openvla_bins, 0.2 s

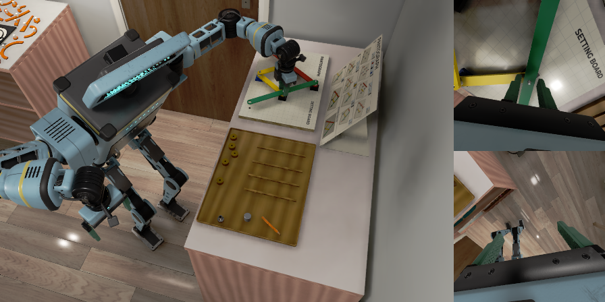R -334 206 1112, 4 59 80, -62 65 -45, 110. L 243 -262 1639, 4 59 80, 35 75 -57, 32. Base. Camera 1239, -4 -59 -80

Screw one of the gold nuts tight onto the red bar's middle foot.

128 128 128 128 128 128 255 121 127 110 128 128 128 75 128 128 128
